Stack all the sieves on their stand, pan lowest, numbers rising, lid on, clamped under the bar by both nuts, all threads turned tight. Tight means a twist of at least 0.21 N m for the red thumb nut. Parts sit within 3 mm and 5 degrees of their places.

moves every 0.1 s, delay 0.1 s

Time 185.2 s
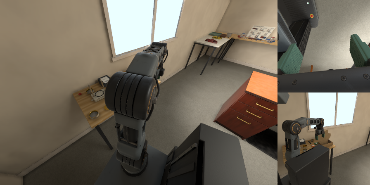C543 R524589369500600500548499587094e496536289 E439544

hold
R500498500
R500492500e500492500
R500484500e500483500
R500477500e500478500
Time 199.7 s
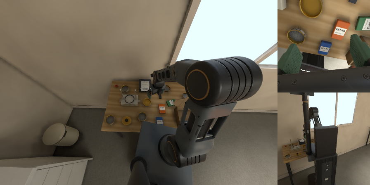C557 R526655343500600500589500545094e539540287 E513558

R481551507501495500500
R486551506500495500500
R490548504500496500500
R495539502
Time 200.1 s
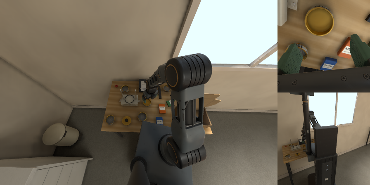C557 R520677345501600499586500551094e532551303 E513558

R498527501
R500514500
hold
hold
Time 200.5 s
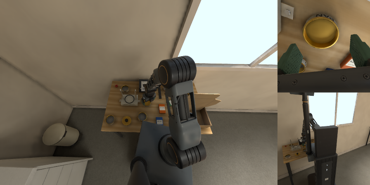C557 R520682345500600500586500551094e531556308 E513558

hold
R497503502
R495507504
R495510504
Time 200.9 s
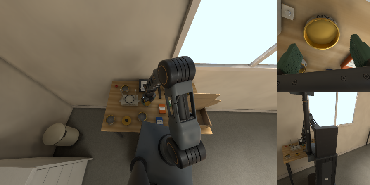C557 R519683346500600500586500551094e530557309 E513558

R497511502
R498512501
R499513500500500501492
R500513500
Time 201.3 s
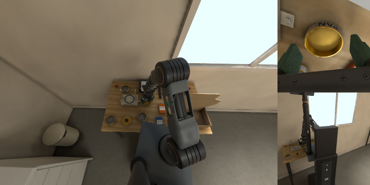C557 R518689346500600500586500551094e529561313 E513558

R501512500
R500507500
R500502500
hold
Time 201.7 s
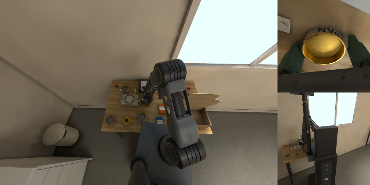C557 R518692347500600500586500550086e528564314 E513558

hold
hold
hold
R500500500500500500480
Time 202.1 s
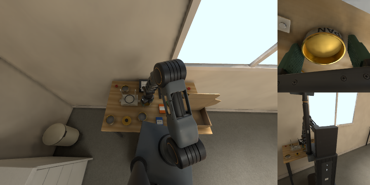C557 R518692347500600500586500550086e528564314 E513558

hold
hold
hold
hold
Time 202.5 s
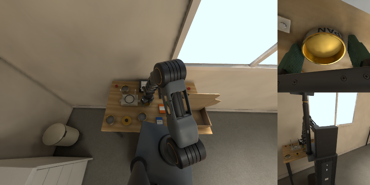C557 R518692347500600500586500550079e528564314 E513558

hold
hold
hold
hold
